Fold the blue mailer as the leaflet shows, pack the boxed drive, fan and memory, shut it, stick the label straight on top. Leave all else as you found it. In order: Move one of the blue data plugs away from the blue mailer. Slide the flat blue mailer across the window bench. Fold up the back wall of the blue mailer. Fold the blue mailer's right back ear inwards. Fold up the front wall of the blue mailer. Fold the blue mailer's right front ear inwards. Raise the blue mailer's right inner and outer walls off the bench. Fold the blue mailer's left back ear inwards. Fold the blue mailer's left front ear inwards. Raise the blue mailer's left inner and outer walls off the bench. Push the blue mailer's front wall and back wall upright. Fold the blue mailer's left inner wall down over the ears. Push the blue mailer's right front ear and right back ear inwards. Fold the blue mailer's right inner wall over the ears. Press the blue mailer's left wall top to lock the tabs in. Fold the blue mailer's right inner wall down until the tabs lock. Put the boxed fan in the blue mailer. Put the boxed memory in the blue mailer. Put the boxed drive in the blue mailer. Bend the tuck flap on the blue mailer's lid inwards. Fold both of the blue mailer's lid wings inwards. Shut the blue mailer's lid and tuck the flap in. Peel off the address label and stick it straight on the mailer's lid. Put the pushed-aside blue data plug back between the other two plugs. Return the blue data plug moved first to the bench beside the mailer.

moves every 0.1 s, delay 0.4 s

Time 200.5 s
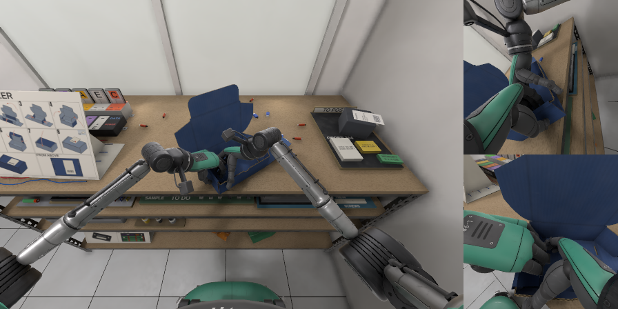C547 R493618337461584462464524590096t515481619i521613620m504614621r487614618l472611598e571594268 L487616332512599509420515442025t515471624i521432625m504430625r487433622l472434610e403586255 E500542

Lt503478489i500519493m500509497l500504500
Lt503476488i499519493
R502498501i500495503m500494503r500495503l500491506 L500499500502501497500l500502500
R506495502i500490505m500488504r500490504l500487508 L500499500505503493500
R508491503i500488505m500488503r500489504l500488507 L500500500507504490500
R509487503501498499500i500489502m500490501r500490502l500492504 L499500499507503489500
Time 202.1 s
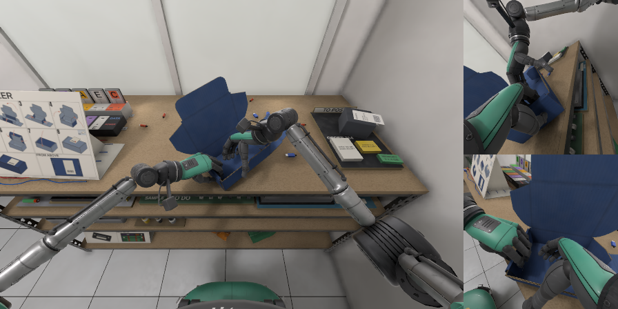C547 R503604340475593472443509582087t515481619i521583626m504582625r488583622l472584609e579588273 L487616333537590524424544452007t517459621i522437625m505438624r488439621l472438610e398586245 E500542

R521487514507493499500t500503502 L501502500495500508500
R522489506507494498500t500510504 L501503501493500510500
R523492497507498497500t500511502 L501504501492500512500
R522497489505504497500 L501506501492500512500
R520501483503511497500t500506500 L501507500492500512500t499477489i498519492r501505498
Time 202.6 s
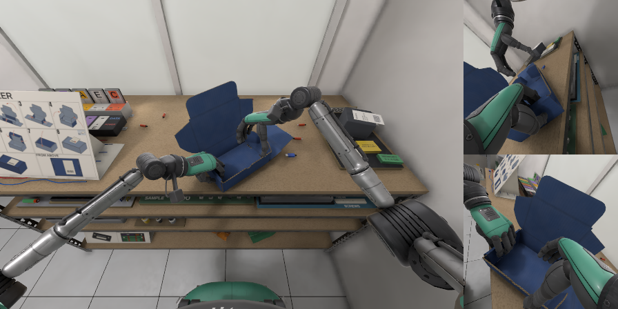C547 R516594351484598487425496566080t515484621i521579626m504579625r488580622l472582609e584581278 L487617332524596516419528449007t517460622i522438625m505438624r487439621l472438610e401586251 E500542

R518502481502516497500t500509500 L501509500492500512500
R516503482501518497500t500513500 L500510500493500511500
R515503484501519497500t500512500 L500510500494500509500
R513503485500519497500i500496499m500498499 L499509499t500474488m500506498r500502500
R512503486500519497500t501520498i499489498m500494499 L497505498499500500500t503471485i499516494m500505499r500501500
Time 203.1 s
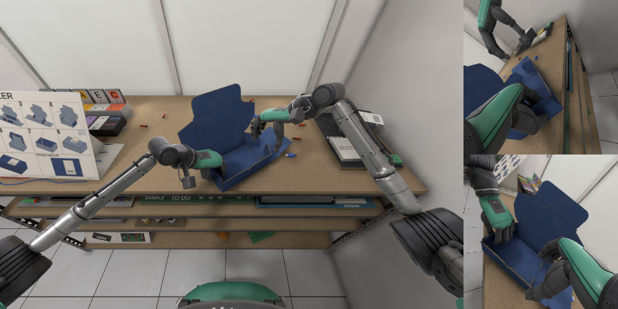C547 R528591349488599498427493567067t515498624i521579626m504579625r488580622l472582609e593581272 L488618333505600504416506447007t516461622i522439624m505439623r488440621l472438610e406585261 E500542

R510503487499519497500t500503500i500501500m500501500 L497504498500500498500
R510503488499520497500m500503501 L497504498500501499500
R509503489500519498500 L497504498500503500500
R509503490500516498500 L496504498499504500500
R508502490499515498500 L494504498499506500500
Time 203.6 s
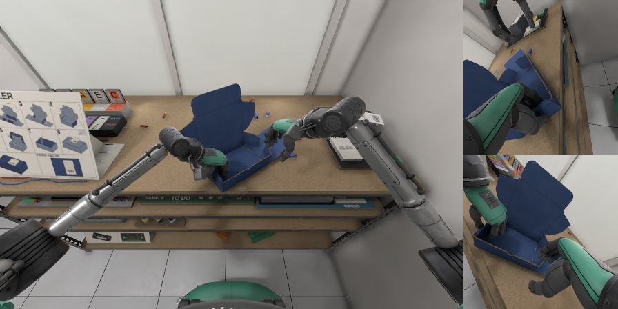C547 R536592340493600504454494588045t516516624i521574625m504577624r488580622l472582609e600583261 L488617333494600497416494447007t516462622i522440624m504440623r488441620l472438610e409584266 E500542

R508502490499516498500 L492504497499509500500
R507502491499514498500 L490504496500512500500
R504501494499509499500 L488504495500514500500
R502501497499504499500 L487504495499515501500
L486504495499516501500
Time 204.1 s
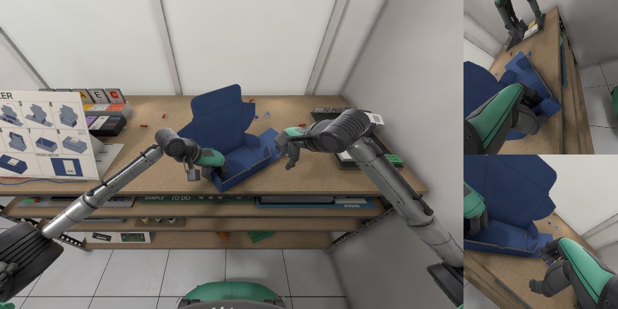C547 R541594334498600505485495599050t515514624i521579625m504579625r488580622l472582609e601585256 L486617333496600498413495451007t517461622i522439624m504440623r488441620l472438610e408583265 E500542

L486504495499517500500
L486504494499517500500t502472486r500503499
L487504494499516501500
L488504495500515501500
L489504496500513500500
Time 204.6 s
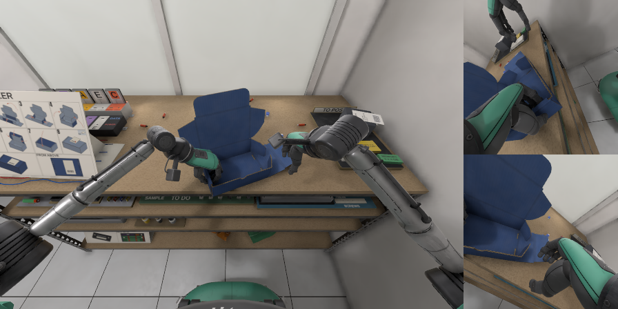C547 R544594331500600504500496600050t515514624i521579625m504579625r488580622l472582609e601586255 L481617330495600499403495474007t517461622i522439624m504440623r488441620l472438610e405581265 E500542

L490504496499510500500
L493504497499507501500
hold
L498504499
Lt501473486m500506497
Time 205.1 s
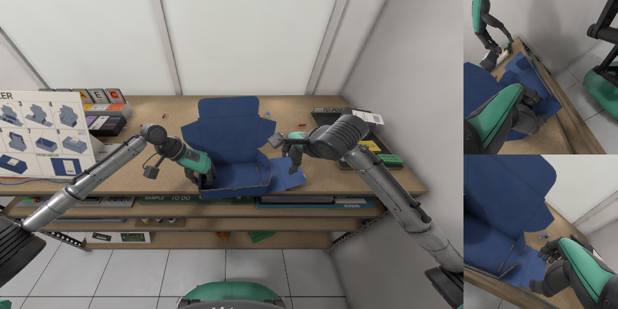C547 R544594331500600504500496600050t515514624i521579625m504579625r488580622l472582609e601586255 L475617328495600501400495501007t517461622i522439624m504440623r488441620l472438610e403578266 E500542

hold
hold
L497503499500499495500
L497502500499498489500
L497502500499497484500
L498501500499496482500
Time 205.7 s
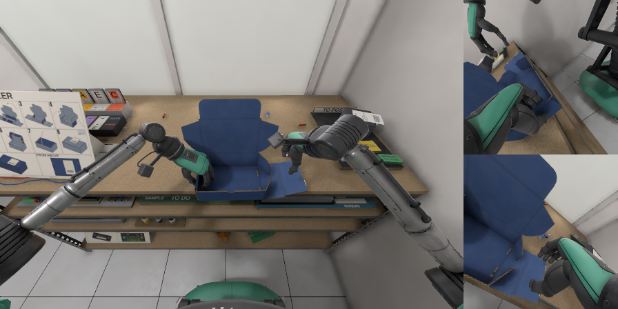C547 R544594331500600504499496600050t515514624i521579625m504579625r488580622l472582609e601586255 L474617327495600501400495507007t517461622i522439624m504440623r488441620l472438610e403578266 E500542

L499500499499496482500
L499499500500497482500t501475488i498519493m500508497r501505498
L498499500500498482500
L497499501500499483500
L498499500500500485500t500477489i499521491m501509496
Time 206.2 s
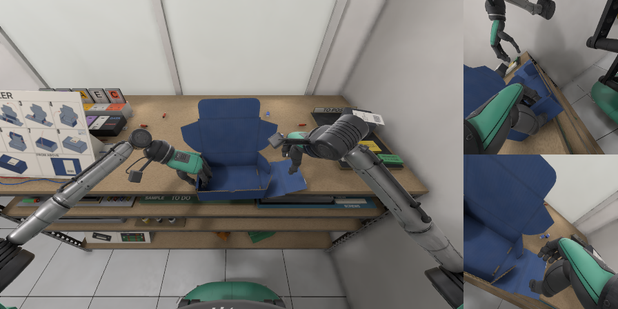C547 R544594331500600504499496600050t515514624i521579625m504579625r488580622l472582609e601586255 L474617327519598499402519503007t517460622i522438625m504439623r488440621l472438610e401580260 E500542

L499499500500500488500
L499500500500500493500
hold
hold
hold
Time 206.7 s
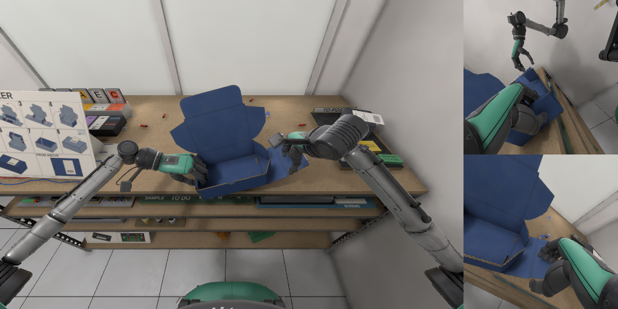C547 R544594331500600504499496600050t515514624i521579625m504579625r488580622l472582609e601586255 L474617327547588500412547501006t517459621i522437625m504439624r488441621l472438610e401585253 E500542

L502500500500502507500
L503500500500504514500t499477489
R500501501 L503501500501504518500
R500504502 L503501500501503519500
R499511505 L502501500501501519500
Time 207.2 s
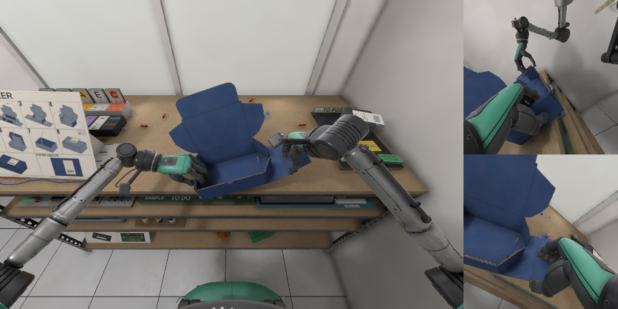C547 R544594331500600504499496600050t515514624i521579625m504579625r488580622l472582609e601586255 L474617327549587500413549501007t517460622i522438625m504439624r488441621l472438610e402586252 E500542

R499518508500499500500 L502501499501500519500
R499523510500498500500 L502502499501500516500
R499522511 L501502499501500511500
R498514507 L500503500500500506500
R499505502 Lr500503499
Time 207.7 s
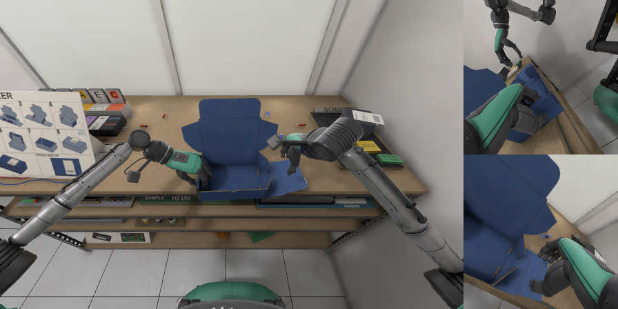C547 R543598333500600504499496600050t515514624i521579625m504579625r488580622l472582609e601586255 L474617327517598499402517506007t517460622i522438625m504439624r488440621l472438610e401581260 E500542

hold
hold
hold
R499513502500499500500t500497500i500503500m500502500r500502500l500503500
R499526503t500492500i500508500m500508500r500508500l500508500
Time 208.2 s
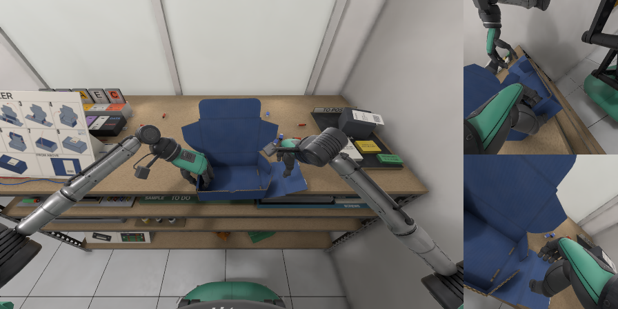C547 R543605336500600504498496600050t515514624i521579625m504579625r488580622l472582609e600588253 L474617327503600500400503506007t517461622i522439625m504440623r488441620l472438610e402579264 E500542

R499530503500499500500t500487500i500513500m500513500r500513500l501509499
R497525502t500484500i500515500m500516500r500516500l501510497
R490516501t500484500i500512501m500516500r500513500l500510496
R482507500t500489499r500510500l500508496
R473502499i500505499r500506500l499507497
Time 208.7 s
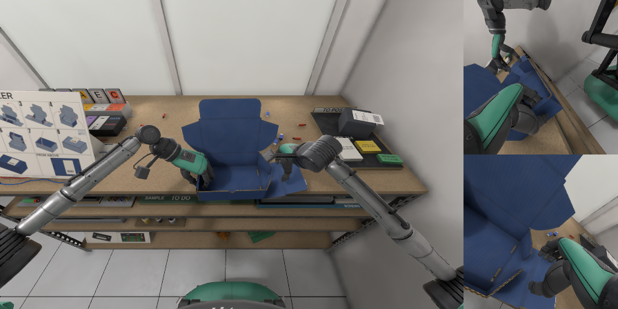C547 R543612337500600504497496600061t515509624i521585625m504585625r488585622l472588609e600589252 L474617327503600500400503506007t517461622i522439624m504440623r488441620l472438610e402579264 E500542

R469501499
R471501499i500503499
R474500499e486504510
R478500499i500501500
R480500499500499500500i501501500
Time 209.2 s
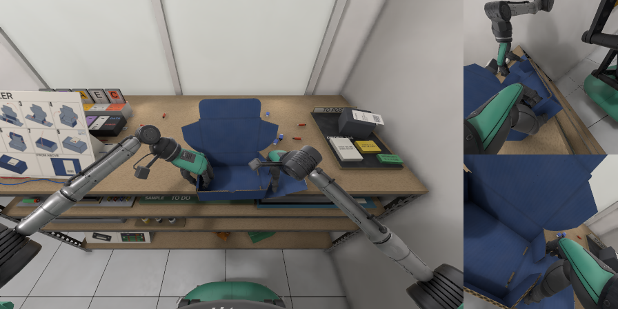C547 R534618337500600504496496600096t515491624i521601626m504603626r488603622l473599605e595592252 L474617327503600500400503506007t517461622i522439624m504440623r488441620l472438610e402579264 E500542

R480500499t505499500
R481500499t507498500i502502500
R485500500t506497500
R488501500t505497500i502502500
R491501500t503497499
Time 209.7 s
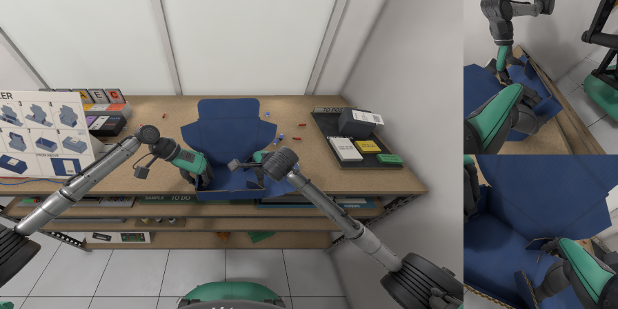C547 R522618337500600504496496600095t510492624i520602625m504603626r488604622l472601604e587595256 L474617327503600500400503506007t516462622i522440624m504441623r488442620l472438610e402579264 E500542

R495501500
R497505499497500500500t501498499
R499510499494500500500t501498499i499501500
R500514499493500500500t501497499m501501499
R500515499493500500500t502496499m501502499
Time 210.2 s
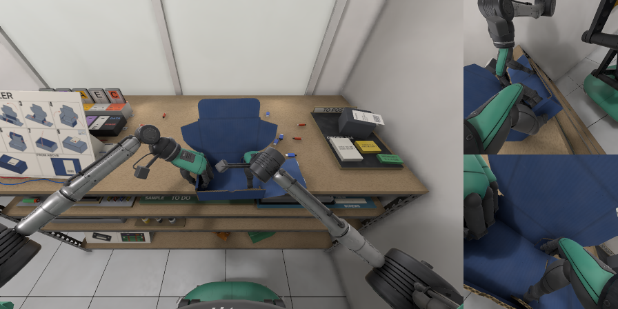C547 R516618336500600504496496600096t517491624i522603625m503602626r488604622l472601604e581596259 L474617327503600500400503506007t516462622i522440624m504441623r488442620l472438610e402579264 E500542

R500510500t502494498
R500507499497500500500t502493498m501504500
R500507500t502492498 L501503500
Rt500492497
Rt499491497m501504500 L501503500500500498500
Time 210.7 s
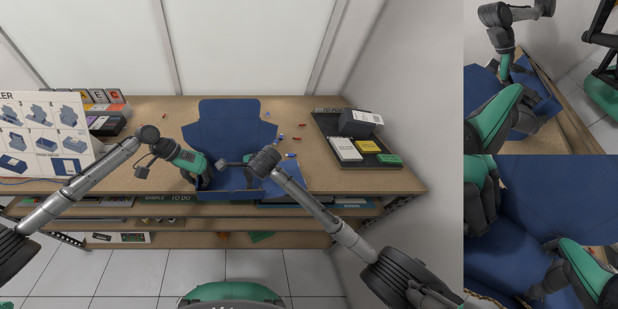C547 R515623336500600496496504600093t517494625i521603625m504602625r488604622l472601604e579596260 L474617328503600500400503506007t516462623i522440624m504441623r488442620l472438610e402579264 E500542

Rm501505500 L499502500499500493500
Rt500491497 L498502500499499488500
Rt499500501i500497501m500502501 L497502500499499485500
Rt499507502i500495501m500500501 L497501500499499483500
Rt499506502 L497500500498499482500
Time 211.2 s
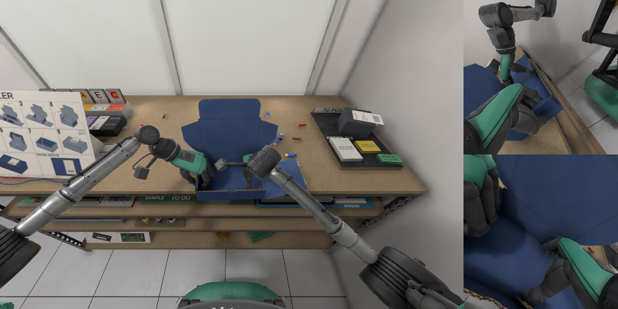C547 R515623336500600496496504600094t517493624i521603625m504601625r488604622l472601604e579596260 L474617328505600501400505505007t516462623i522440624m504441623r488442620l472438610e402579264 E500542

Rt499502500i500499500 L497499501499499482500t499476489m500508496
Rt500497499i500502499m501501500 L498499502499499484500i498520491m500509495r501505498l501501499
Rt500495499i500503500 L498499502500500487500
Rt500495499 L499499501500500491500t499478490l501504499
hold
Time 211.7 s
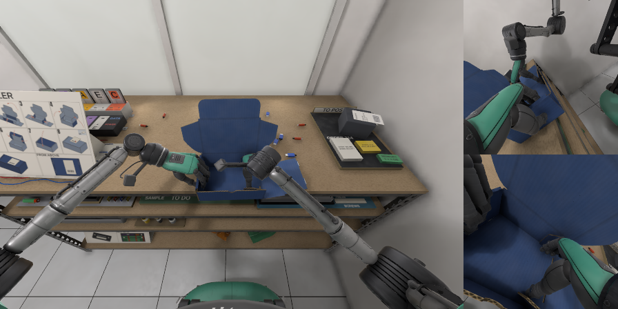C547 R515623336500600496496504600086t515499626i521598626m503601625r488604622l472601604e579596260 L474617327532595499405532503006t516460622i522439625m504439624r488440621l472438610e400582258 E500542

Rt500497499
Ri500501500m501502501
hold
hold
Rt500498500
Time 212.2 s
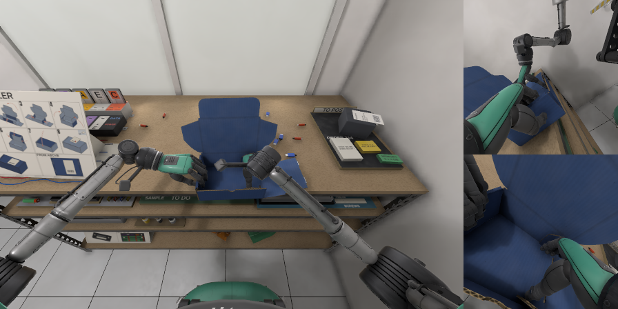C547 R515623336500600496496504600092t515494625i521602626m503601624r488604622l472601604e579596260 L474617327546589498411546503006t516460621i523439625m504439624r488439621l472437610e402585254 E500542

Rt500497500 Lt499479491m501510494
L500499502
hold
L500500501
hold
L501500501500499502500e496497501
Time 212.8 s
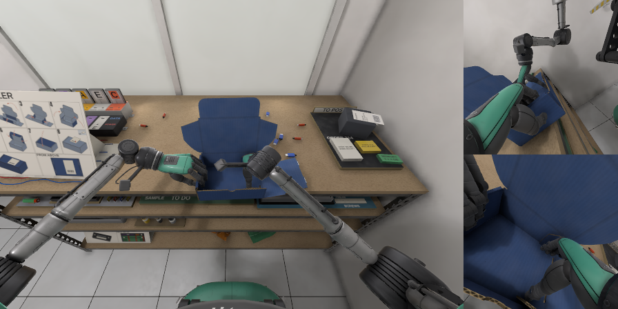C547 R515623336500600496496504600092t515494625i521602625m503601625r488604622l472601604e579596260 L474617327546589498411546503006t516460621i523439625m504439624r488439621l472437610e402585255 E500542

L502500501500499507500e494493503
L502500501501499511500
L502500501501498513500
L502501501501499515500
L502502501500499515500t500478491i497520491l501501500
R501507500 L502504501500500514500
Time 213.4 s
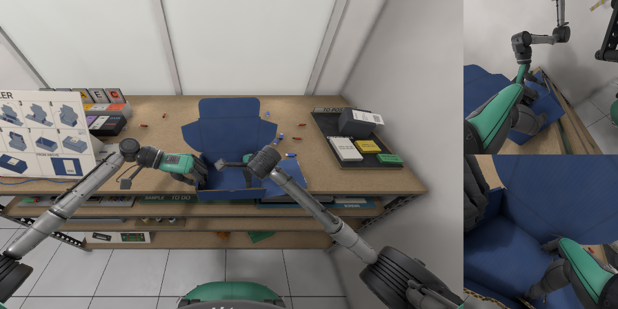C547 R515622336500600496496504600092t515494625i521602625m503601625r488604622l472601604e579596260 L474617327540591498409540503006t516460622i523439625m504439624r489440621l472437610e401583256 E500542

L502506501500500514500
L502508502500500515500
L502511502500500516500t501476489i499518492m500507496r500503499l499500500
L501512502500500512500
L499512502500500506500t504470484i499514494m500503500r499500500
